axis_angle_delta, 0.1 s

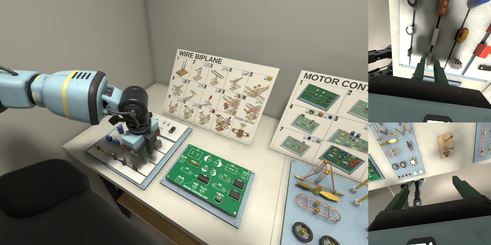R 413 -384 324, 0 0 -100, 0 -100 0, 110. L 410 339 34, 0 0 -100, 100 2 0, 22. Base. Head 31 41. Camera 172 44 491, 64 39 -66, 52 -85 0

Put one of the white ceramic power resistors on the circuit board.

right position: 0.0 0.0 0.0
left position: 0.0 0.0 -0.4
